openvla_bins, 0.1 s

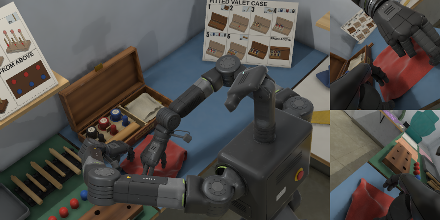R -33 238 1870, 4 73 68, -61 56 -56, 73, tips 15 4 125, 24 92 125, 7 91 125, -10 41 66, -21 39 60. L -157 207 1919, 14 64 76, -65 63 -42, 41, tips 15 -19 124, 24 -74 125, 6 -74 125, -10 -40 65, -21 -39 59. Base. Camera 1496, -5 -72 -69

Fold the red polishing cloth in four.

128 126 127 128 128 128 181 128 128 128 128 128 128 128 128 128 128 127 128 128 128 128 128 128 128 126 127 128 110 128 128 128 128 128 128 128 128 128 128 128 128 128 128 128 128 128 128
